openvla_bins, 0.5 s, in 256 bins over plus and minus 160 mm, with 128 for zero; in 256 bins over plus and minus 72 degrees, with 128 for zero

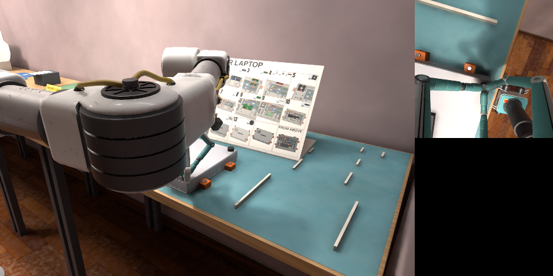R -53 114 753, 1 92 39, -79 25 -56, 8, tips 0 -9 165, 9 5 166, -9 5 166. Base. Camera 418, -1 -92 -39

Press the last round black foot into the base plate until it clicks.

128 130 129 128 128 128 1 128 138 121 115 121 119 141 121 119 128 128 128
